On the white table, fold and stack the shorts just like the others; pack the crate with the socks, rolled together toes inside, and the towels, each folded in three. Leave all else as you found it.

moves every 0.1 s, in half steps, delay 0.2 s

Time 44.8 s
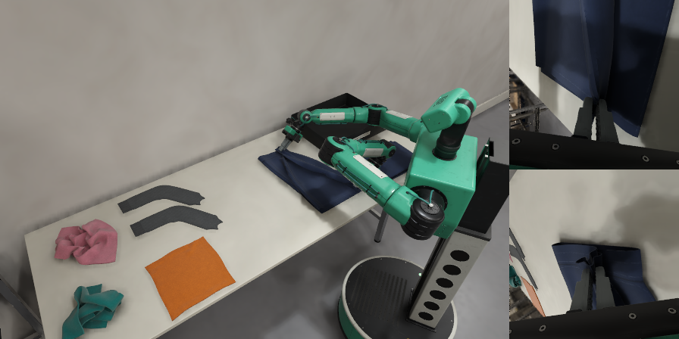C541 R520792622442571460558571540006e647756647 L606794551442571460559571540006e569719523

hold
hold
hold
hold
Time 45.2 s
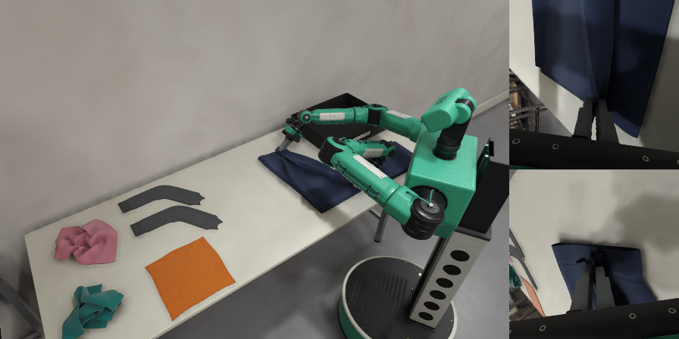C541 R520792622442571460558571540006e647756647 L606794551442571460559571540006e569719523

R500498496 L500498494e502492500
R496500496 L499498490e504482500
R496500496 L499498490e504484500
R498500496500500500505 L499498492500500500505e502492500
L500498494e502494500
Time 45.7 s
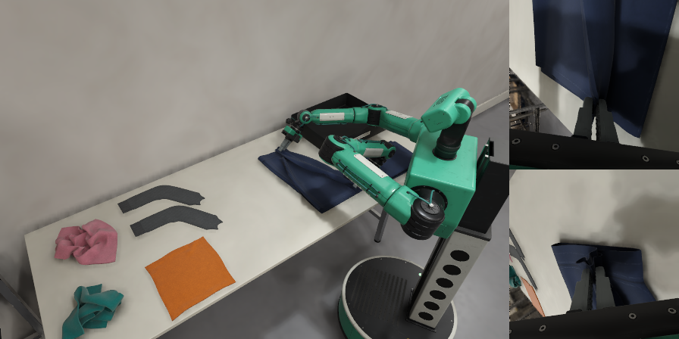C541 R520793622442571460558571540006e646756646 L605794550441571460558571540006e569716523

R500498496500500500504 Le500500500
R500496496 L502496496
R500494496500500500508 L500496496500500500510
R500492498 L500494498
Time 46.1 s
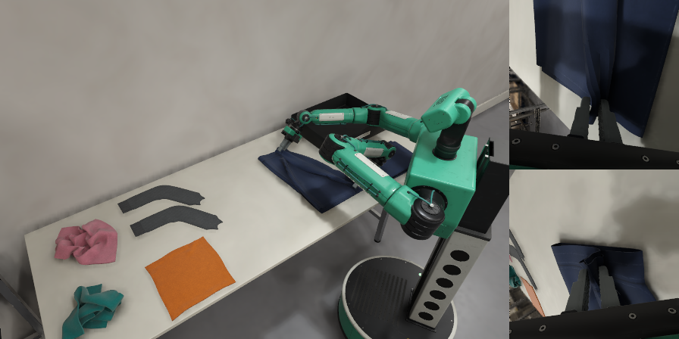C541 R520793622442571460558571540014e646756646 L606794550442571460559571540012e569716523

R502492498 L502494498
R506490500 L508494503504500496500
R512488505 L514494505507500490500
R519482511 L519494511509500489500
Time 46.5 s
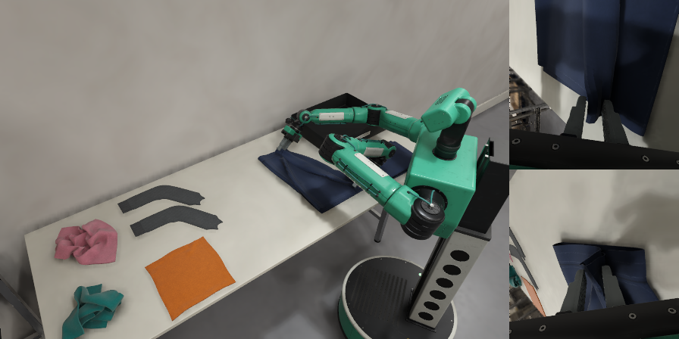C541 R520792622442571460558571540022e646756647 L606793550442572461559570540022e569715523

R525480514 L525494514509500489500
R529476516 L529492518509500489500
R529474516 L531490518509500489500
R525472514 L525488514509500489500
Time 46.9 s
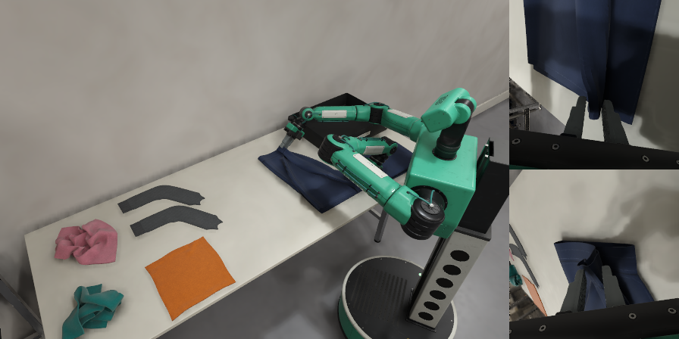C541 R524789625442571460558571540022e649755648 L610792553448578465564563544022e568716522

R519472511502500500503 L519488509509500487503
R516472507506500492500 L512486507509500485500
R514474505511500485504 L508482504511500485504
R512472503513500481500 L506478502511500485500
